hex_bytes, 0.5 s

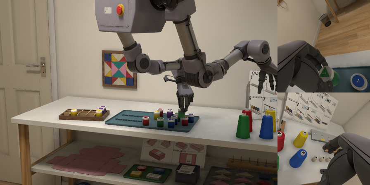R 588 347 1754, 0 100 0, 79 0 61, 96, tips 15 -12 123, 26 105 124, 5 106 125, -16 106 122, -40 102 103. L 227 498 1999, 0 100 1, -20 -1 98, 31, tips 15 -23 124, 23 -70 125, 5 -68 125, -12 -40 58, -27 -38 54. Base. Camera 610, 0 20 98, 100 0 0

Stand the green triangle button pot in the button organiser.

8008008008008008000008008008008008008008008008008008008008008008009B792A78B8067FC358D6380080080080080E7FF8008008007FD7EE7EC7FC7EF7E3800800800
